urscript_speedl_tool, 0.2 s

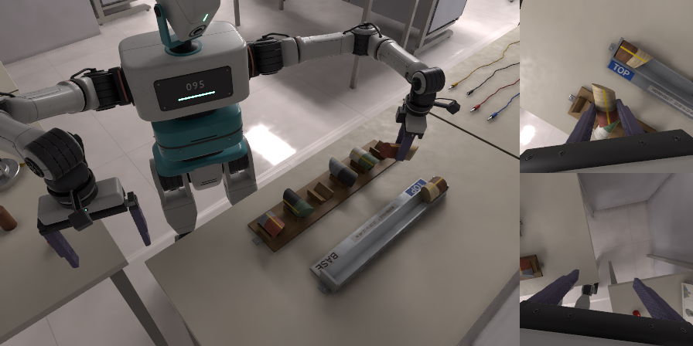R -312 615 388, 0 100 0, -94 0 -34, 128. L 410 762 817, 0 100 9, -20 9 -97, 47. Base. Camera 874, -2 72 69, 100 3 0

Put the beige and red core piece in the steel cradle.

speedl(in_tool([0.000, 0.000, 0.000, 0.00, 0.00, 0.00]), a=5) # right
rq_move(0) # right
speedl(in_tool([0.077, 0.210, -0.017, -0.20, -0.07, -1.21]), a=5) # left
rq_move(181) # left
set_base([0.000, 0.000, 0.00])
